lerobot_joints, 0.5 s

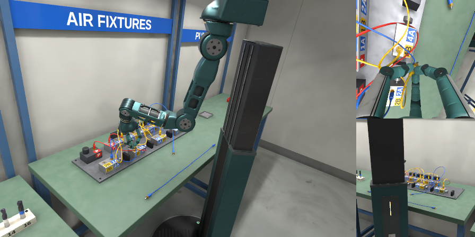R joints 3 5 100 -32 -93 -138, 381 -78 112, -28 -2 -96, -56 82 15, 5, tips 0 -14 152, 4 2 147, -12 7 152. Torso joints 832. Base. Camera 277 910 730, -10 -91 -41, -99 5 12
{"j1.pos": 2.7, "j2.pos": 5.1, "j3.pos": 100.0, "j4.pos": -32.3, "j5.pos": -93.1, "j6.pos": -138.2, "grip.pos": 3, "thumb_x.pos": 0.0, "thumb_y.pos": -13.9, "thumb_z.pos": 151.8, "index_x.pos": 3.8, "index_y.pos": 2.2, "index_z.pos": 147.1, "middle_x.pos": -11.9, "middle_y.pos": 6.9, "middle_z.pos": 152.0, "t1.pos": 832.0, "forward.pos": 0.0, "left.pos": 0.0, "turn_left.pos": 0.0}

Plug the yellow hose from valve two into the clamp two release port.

{"j1.pos": 2.5, "j2.pos": 4.8, "j3.pos": 99.1, "j4.pos": -32.3, "j5.pos": -91.8, "j6.pos": -137.2, "grip.pos": 0, "thumb_x.pos": 0.0, "thumb_y.pos": -11.0, "thumb_z.pos": 149.8, "index_x.pos": 10.0, "index_y.pos": 5.3, "index_z.pos": 150.1, "middle_x.pos": -8.9, "middle_y.pos": 3.9, "middle_z.pos": 150.0, "t1.pos": 832.0, "forward.pos": 0.0, "left.pos": 0.0, "turn_left.pos": 0.0}
